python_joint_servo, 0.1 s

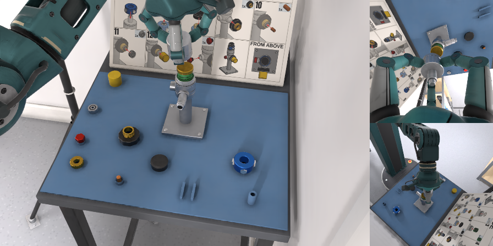R joints 20 27 87 -18 -70 -152, 569 -213 186, 13 -4 -99, -67 73 -12, 37, tips 0 -26 136, 24 14 136, -23 13 136. Torso joints 829. Base. Camera 14 -358 613, 65 16 -74, 23 -97 -1
arm.servo_j([0.351, 0.469, 1.520, -0.314, -1.226, -2.657])
arm.gripper.move(0.037)
arm.move_thumb(0.000, -0.026, 0.136)
arm.move_index(0.024, 0.014, 0.136)
arm.move_middle(-0.023, 0.013, 0.136)
torso.move(0.829)
base.move(0.000, 0.000, 0.000)

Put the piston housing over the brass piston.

arm.servo_j([0.384, 0.534, 1.433, -0.265, -1.302, -2.752])
arm.gripper.move(0.022)
arm.move_thumb(0.000, -0.018, 0.132)
arm.move_index(0.011, 0.007, 0.128)
arm.move_middle(-0.010, 0.006, 0.128)
